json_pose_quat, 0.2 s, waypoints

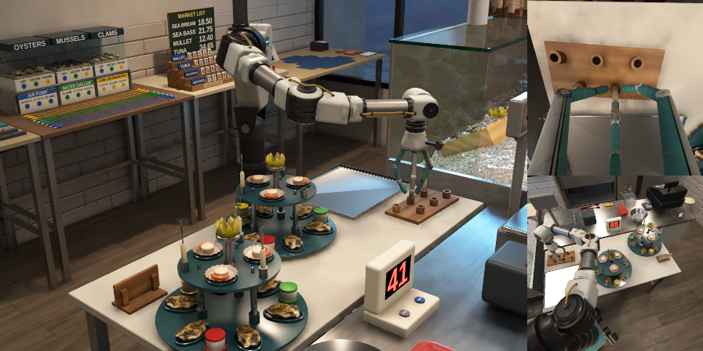R 620 -242 54, 0 -1 -100, -79 -61 1, 27, tips 0 -20 200, 17 10 199, -17 10 199. Base. Camera 763 -2118 820, -30 88 -36, 95 31 -2
{"arm": {"position": [0.620, -0.242, 0.054], "rotation": [0.003, 0.897, -0.441, 0.000], "gripper": 0.027, "thumb": [0.000, -0.020, 0.200], "index": [0.017, 0.010, 0.199], "middle": [-0.017, 0.010, 0.199]}, "base": [0.000, 0.000, 0.000]}

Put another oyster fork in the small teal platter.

{"arm": {"position": [0.620, -0.243, 0.054], "rotation": [0.003, 0.897, -0.442, 0.001], "gripper": 0.026, "thumb": [0.000, -0.019, 0.200], "index": [0.017, 0.009, 0.199], "middle": [-0.016, 0.009, 0.200]}}
